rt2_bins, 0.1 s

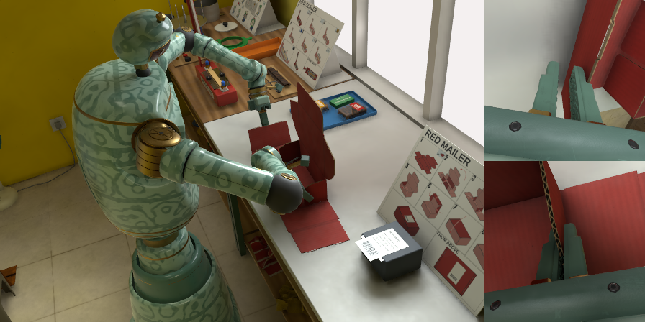R 476 -123 817, 57 0 -82, 0 -100 0, 3. L 451 254 857, 1 -39 -92, 1 -92 39, 14. Base. Camera 110 -1280 1845, 12 81 -58, 96 -24 -13

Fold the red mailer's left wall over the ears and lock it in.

0 128 128 128 128 128 128 255 128 127 119 135 129 128 210 128 128 128
